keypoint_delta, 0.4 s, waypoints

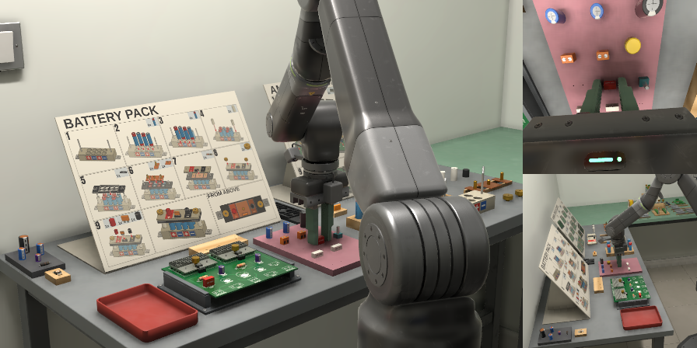R 104 513 1391, 0 100 0, 76 0 65, 25. Base. Camera 529, 0 27 96, 100 1 0

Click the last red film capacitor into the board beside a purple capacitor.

R499500499514501513489501491 B500500500
